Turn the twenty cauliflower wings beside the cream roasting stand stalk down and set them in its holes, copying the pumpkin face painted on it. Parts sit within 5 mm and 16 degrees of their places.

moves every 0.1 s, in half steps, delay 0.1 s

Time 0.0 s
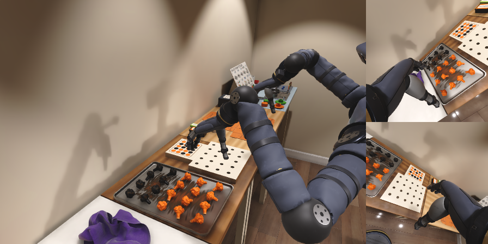C523 R585591499500600500421500561096t515488623i521606624m504606625r487607622l472604602e653549550 L526601427500600500579500439096t515512623i521394624m504394625r487393622l472396602e568599351

hold
Lm500502500
Li498500500m500519499r500511501l500502501
Li496500500m500544485r500542494l502524507
Li495500500m502556462r502564467l506554496
Lm502542456r503552448l507562468
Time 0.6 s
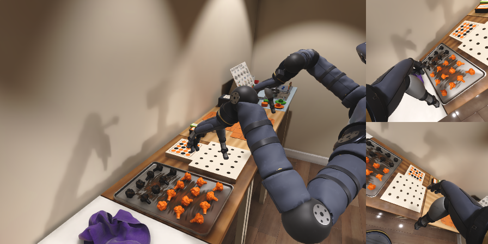C523 R585591499500600500421500561096t515488623i521606624m504606625r487607622l472604602e653549550 L526601427500600500579500439081t515512623i517394624m504438610r488436614l474422609e568599351

Li498500500m502519468r502523454l504539454
Lr501504475l502512462
Lm500501493
Lm500500495r500500498
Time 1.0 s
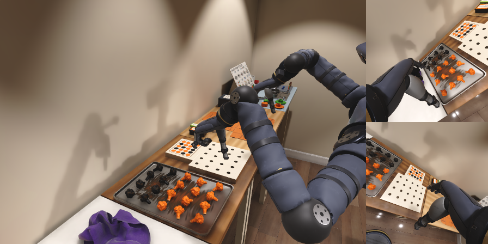C523 R585591499500600500421500561096t515488623i521606624m504606625r487607622l472604602e653549550 L526601427500600500579500439072t515512623i516395624m506457578r490460568l479461562e568599351

R500496500 L500496500r500500498l500500498
R500488500e500488500 L500488500e500488500
R500474500e500474500 L500474500e502472499
R502462499e500462500 L503462501e500462500
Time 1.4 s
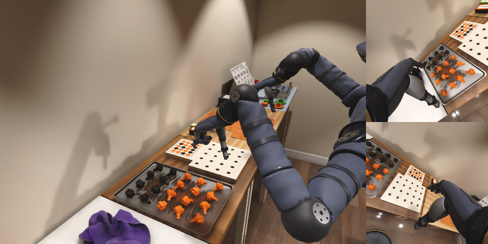C523 R585588499500600500421500561096t515488623i521606624m504606625r487607622l472604602e653547550 L525598427500600500579500439072t515512623i516395624m506456574r490460566l478461560e568597351

R502454499e500458500 L503452501e495460504
R500448500e502454499 L500446500e493460509
R501454502e502456499 L500454500e497460503
R501460502e500460500 L500460500e500460500
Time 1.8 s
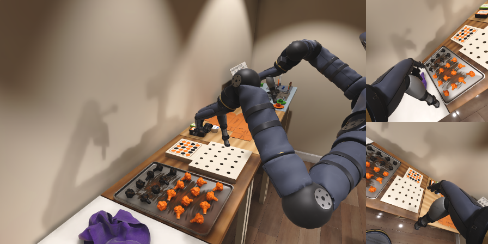C523 R585577499500600500421500561096t515488623i521606624m504606625r487607622l472604602e653537549 L526587427500600500579500439072t515512623i516395624m506456574r490460566l478461560e567588352

R500460500e500460500 L500460500e500460500
R500458500e500460500 L500458500e498460501
R500462500e500462500 L500462500e500460500
R500464500e498464501 L500464500e502462499
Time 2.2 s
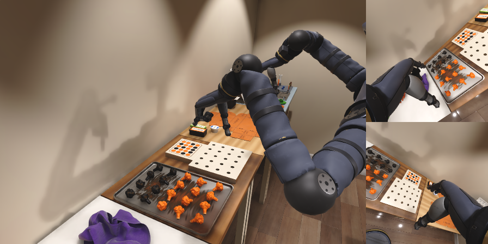C523 R585569499500600500421500561096t515488623i521606624m504606625r487607622l472604602e653529549 L526579427500600500579500439072t515512623i516395624m506456574r490460566l478461560e567579352

R500460500e500460500 L500460500e500460500
R500460500e500460500 L501460502e500460500
R503460501e500460500 L500458500e500460500
R503460501e500460500 L502460499e500460500
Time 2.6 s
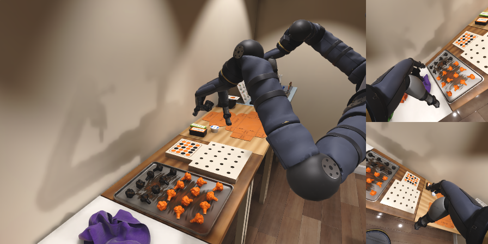C523 R585561499500600500421500561096t515488623i521606624m504606625r487607622l472604602e653520549 L526570427500600500579500439072t515512623i516395624m506456574r490460566l478461560e567571352

R500460500e500460500 L500462500e502460499
R500462500e500460500 L500462500e502460499
R500464500e500460500 L500462500e503458497
R500470500e499464503 L500470500e507456491
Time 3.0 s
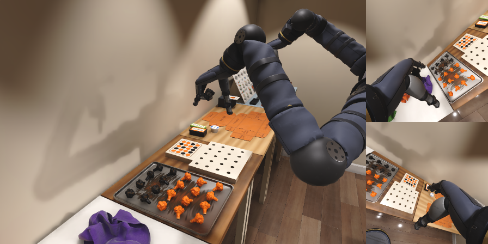C523 R585551499500600500421500561096t515488623i521606624m504606625r487607622l472604602e653511549 L525561427500600500579500439072t515512623i516395624m506456574r490460566l478461560e567562352

R500482500e499476503 L503482501e507468491
hold
L500498500
R500498500
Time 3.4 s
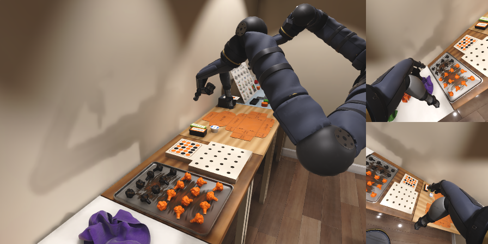C523 R585550499500600500421500561096t515488623i521606624m504606625r487607622l472604602e653508550 L526560427500600500579500439072t515512623i516395624m506456574r490460566l478461560e568558351

hold
hold
B502500497
B509500484
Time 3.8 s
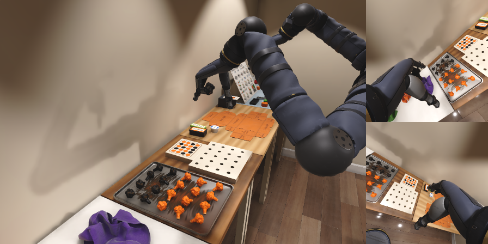C523 R586550499500600500421500561096t515488623i521606624m504606625r487607622l472604602e653508550 L525560428500600500579500439072t515512623i516395624m506456574r490460566l478461560e568558351

B519499466
R496502511 L496502511 B528499450
B532498445
B530499447
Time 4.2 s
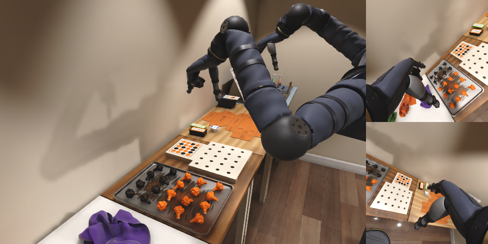C523 R586550518500600500429500571096t515488623i521606624m504606625r487607622l472604602e659508559 L517560454500600500571500429072t515512623i516395624m506456574r490460566l478461560e549558373

B523499459
B513500478
hold
R504494482 L504496482
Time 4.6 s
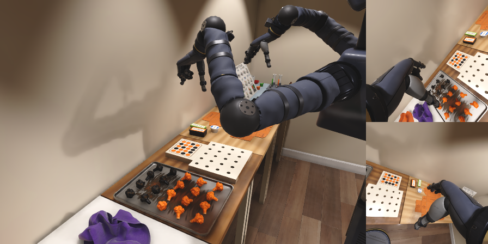C523 R588550530500600499435501576096t515488623i521606624m504606625r487607622l472604602e664508565 L514560472500600499565499424072t515512623i516394624m506456574r490460566l478461560e539558389

hold
hold
hold
hold
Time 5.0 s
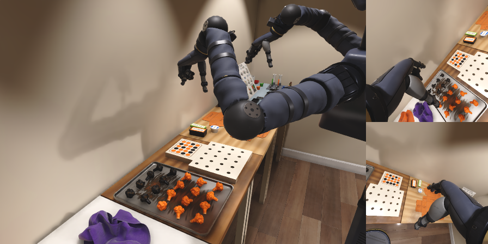C523 R587550529500600500435500576096t515488623i521606624m504606625r487607622l472604602e664508564 L514560471500600500565500424072t515512623i516394624m506456574r490460566l478461560e540558387

hold
hold
hold
L500504500t500499500i500501500
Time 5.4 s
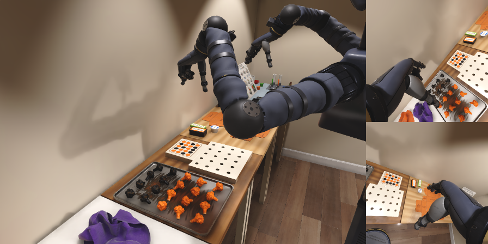C523 R588550528500600500435500576096t515488623i521606624m504606625r487607622l472604602e664508564 L514560470500600500565500424072t515512623i516394624m506456574r490460566l478461560e539558387

L499524506t500491501i500509501
L499548508500504500500t500489501i500511501
L499576508500514500500t500485501i500516501e537430437
L497596507500522500500t500487500i500514500e542400438
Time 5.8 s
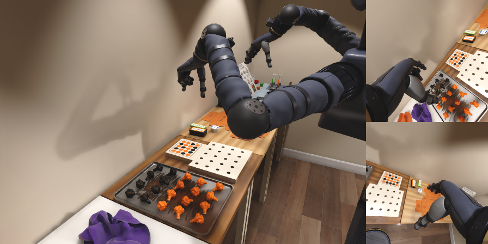C523 R587550529500600500435500576096t515488623i521606624m504606625r487607622l472604602e664508564 L513570472500600499561500421054t515501624i516407625m506456574r490460566l478461560e544552380

L497610510500528500500t500487500i500514500e527426466
L495620513503534500500t500496500i500501500e509476491
L493624515503536500500t500489500i500509500m500500499r500500499l501500499e498508501
L493626515502534499500t500497500i500504500m501500500r500499500l501500500
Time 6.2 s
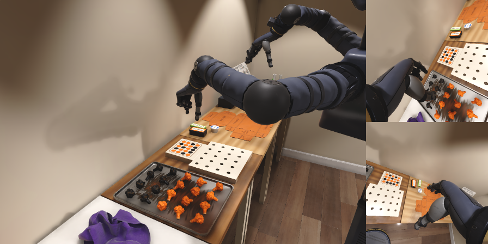C523 R587550529500600500435500576096t515488623i521606624m504606625r487607622l472604602e664508564 L512598474500600500538500408034t515487624i516420625m506456574r490460566l479461559e547544376

L495626513500534500500t500496500m500500501
L495622511501534502500t500497500i500504500m500500501
L499608508501528502500t501486498i501515498m500500498r500500498l500500498
L499590508500518500500t500498500i500503500m500500499r500501500l500500499
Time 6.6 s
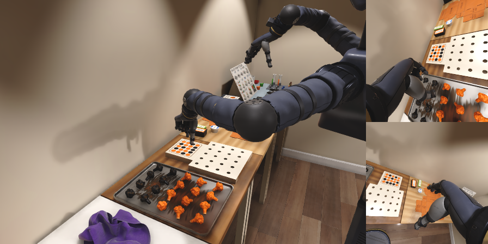C523 R587550529500600500435500576096t515488623i521606624m504606625r487607622l472604602e664508564 L511623477500600500517500401021t516479624i516430625m506456573r490460565l479461559e544559380

L499566508500510500500t500502500i499495500l500500501
L501548504m500500501r500500501l500500501
L500528503
L500514500
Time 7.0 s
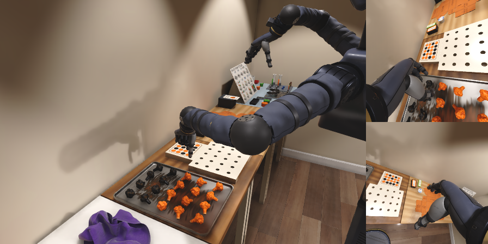C523 R587550529500600500435500576096t515488623i521606624m504606625r487607622l472604602e664508564 L511632478501600500514500401030t515484624i515422625m506456574r490460566l479461560e544567383

hold
hold
hold
L501514502499498508500
L504530502497498520500
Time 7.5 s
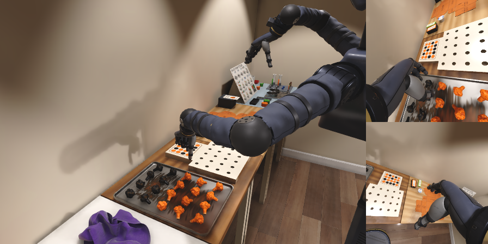C523 R587550529500600500435500576096t515488623i521606624m504606625r487607622l472604602e664508564 L511634478498600500515500401030t515484624i515422625m506456574r490460566l479461560e544567383

L510540503495498531500
L511542502493496539500
L512544504493496546500e518548497
L512544506493496549500e532582500
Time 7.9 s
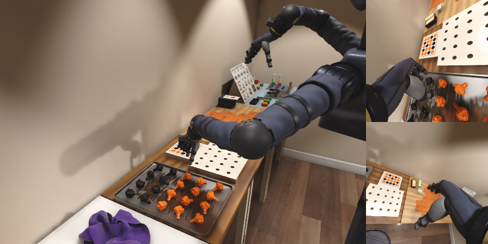C523 R587550529500600500435500576096t515488623i521606624m504606625r487607622l472604602e664508564 L512642478476597495517499401030t515484624i515422625m506456574r490460566l479461560e546573383

L509544506492496547500e550606501
L504542502492494547500e559606507
L503540500492494540500e554588511
L504536502495496528500e540560511
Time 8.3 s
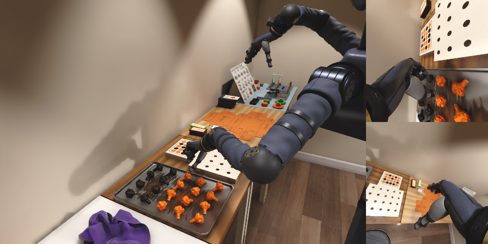C523 R587550529500600500435500576096t515488623i521606624m504606625r487607622l472604602e664508564 L513652479443581488521500402030t515484624i515422625m506456574r490460566l479461560e557594384

L501528502497498517500e526538509
L500520500
L500510500
hold
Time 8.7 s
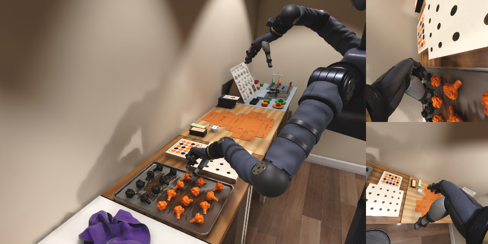C523 R587550529500600500435500576096t515488623i521606624m504606625r487607622l472604602e664508564 L513656479438577486522500402030t515484624i515422625m506456574r490460566l479461560e560599385

hold
hold
L497510500
L494522499
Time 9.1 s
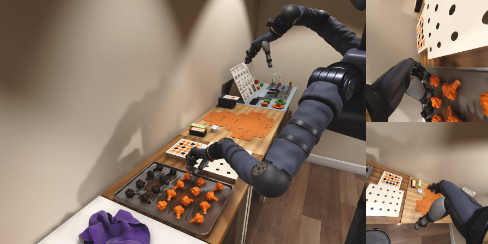C523 R587550529500600500435500576096t515488623i521606624m504606625r487607622l472604602e664508564 L512658479437577486522500402030t515484624i515422625m506456574r490460566l479461560e561599385

L496528501
L498526501t500495500i500504500
L500518500t500487500i500512500
L500508500
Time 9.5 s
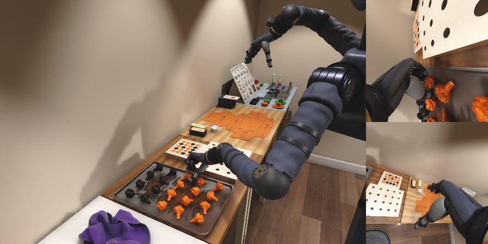C523 R587550529500600500435500576096t515488623i521606624m504606625r487607622l472604602e664508564 L512662479437577486522500402023t515480624i515426625m506456574r490460566l479461560e562602386

Lt500499500i500501500
Lt501497499i501504499m500500499r500500499l500500499
L500502500t501495498i501506498m500500497r500500497l501500497
Lt501496499i501504499
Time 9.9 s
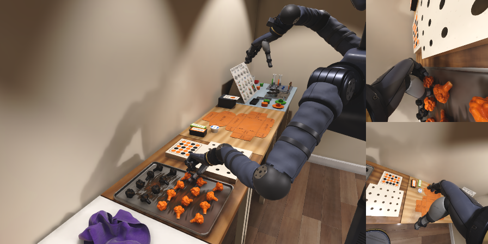C523 R587550529500600500435500576096t515488623i521606624m504606625r487607622l472604602e664508564 L512663479437577486522500402020t515478624i515428625m506456572r490460564l479461558e562602387

L501496502m500500497r500500497
L503476505t500496500m500500497r500499497l500500498
L509454516499498496500m500500497
L516438540505494482500l500499499
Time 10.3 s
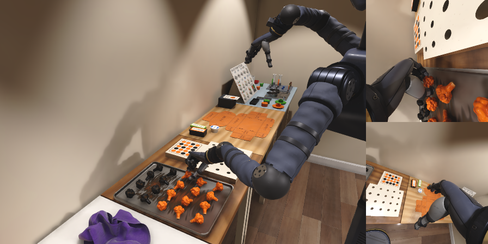C523 R587550529500600500435500576096t515488623i521606624m504606625r487607622l472604602e664508564 L513658480439578486522500402021t515478624i516428625m506456569r490459561l479461556e561601387

L528434564509490467500
L538440586511486453500
L547450601515486445500
L549462607518484443500
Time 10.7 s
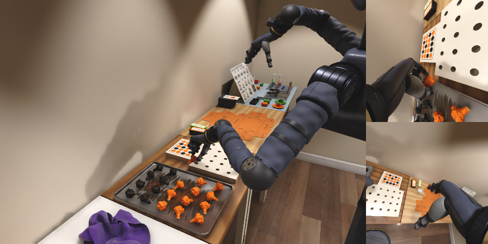C523 R587550529500600500435500576096t515488623i521606624m504606625r487607622l472604602e664508564 L523645501472596491532500405020t515478624i516428625m506456568r490459561l479460555e555604401

L550474609521484443500
L550484609524484444500
L550492609524484444500
L549502607527484444500t501495499i500504500l500500499
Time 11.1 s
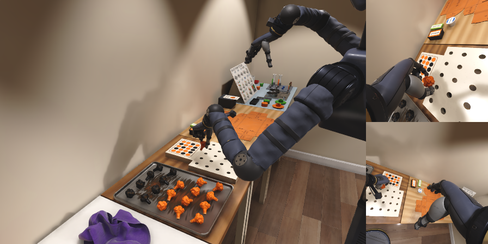C523 R587550529500600500435500576096t515488623i521606624m504606625r487607622l472604602e664508564 L535642525515599507544500410020t515478624i516428625m506456568r490459561l479460555e556611422

L549512605528484449500
L546520593521488463500
L539524576514492478500t500495499i500506499m500500499r500499499
L527530552508496490500t500494499i500507499m500499498r499499498l500499499
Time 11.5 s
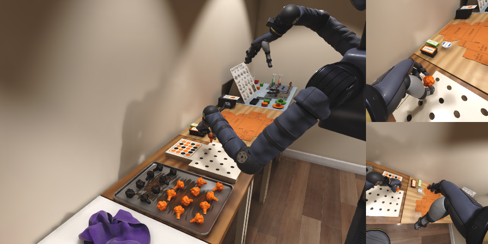C523 R587550529500600500435500576096t515488623i521606624m504606625r487607622l472604602e664508564 L544646543537591521550500413020t516477624i515428625m506456568r490459560l479460555e563616437

L517530532503498498500t501493499i501508499l500499498
L508522514t500494499i501507499m500499498r500499498
L502514503t500497499i501504499m500500499
Lm500501501r500500501l501501501
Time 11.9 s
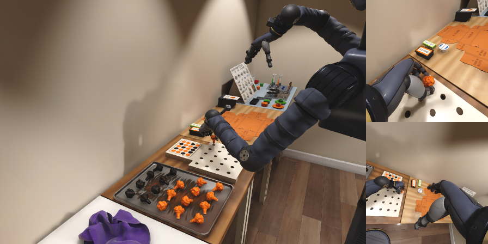C523 R587550529500600500435500576096t515488623i521606624m504606625r487607622l472604602e664508564 L547651548538590522551500414021t516478624i515428625m506455565r490458558l478459553e566617440

hold
Li500503500
hold
L500500500
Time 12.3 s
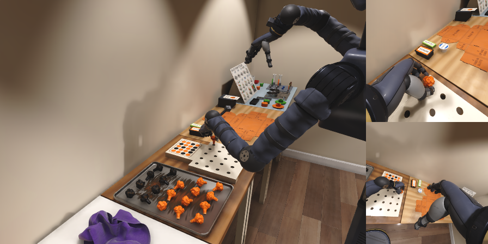C523 R587550529500600500435500576096t515488623i521606624m504606625r487607622l472604602e664508564 L547651548537590522551500414020t516478624i515428625m506456567r490458559l479460554e566617440

L500508500
L500518500
L501522502
L500520500
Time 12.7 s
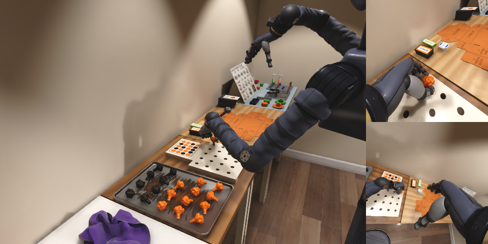C523 R587550529500600500435500576096t515488623i521606624m504606625r487607622l472604602e664508564 L547654548537590522551500414020t516478624i515428625m506456567r490458559l479460554e567618440

L500516500
L500514500t500497500m500500501r500500501l500500501
L500510500t500499500i500501500r500500501l500500501
L500508500t500501500i500499500m500500499r500500499l500500499
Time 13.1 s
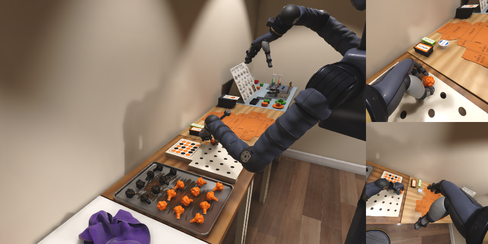C523 R587550529500600500435500576096t515488623i521606624m504606625r487607622l472604602e664508564 L547657548537590522551500414021t516478624i515428626m506456568r490458560l478460555e567618441

Lt500502500i500498500m500500499r500500499l500500499
Lt500503500i500496500
Lt500504500i500495500
Lt500504500m500500504r500500502l501501502
